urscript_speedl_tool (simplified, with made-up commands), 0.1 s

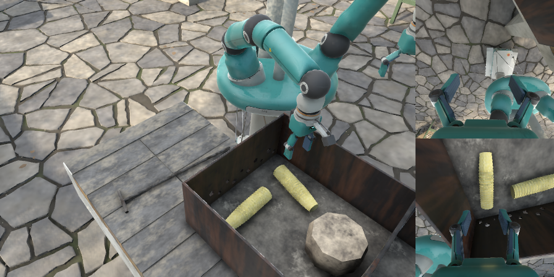R 259 700 659, 0 100 0, -88 0 -48, 58. L 560 543 808, 0 100 0, -100 0 8, 96. Camera 864, -1 70 71, 100 1 0

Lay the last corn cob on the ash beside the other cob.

right: speedl(in_tool([-0.068, -0.012, -0.166, 0.00, 0.00, 0.00]), a=5)
right: rq_move(101)
left: speedl(in_tool([0.000, 0.000, 0.000, 0.00, 0.00, 0.00]), a=5)
left: rq_move(0)
